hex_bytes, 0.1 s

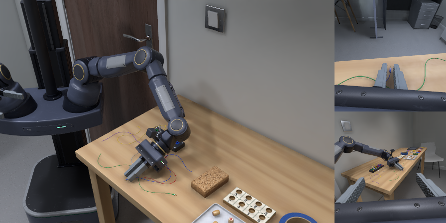R -558 651 1034, 97 7 -22, -22 1 -98, 110. L -149 826 861, -74 47 -48, -54 0 84, 13. Camera 840, -2 56 83, 100 3 0

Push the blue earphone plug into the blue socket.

800800800800800800000800800800800800800FFF
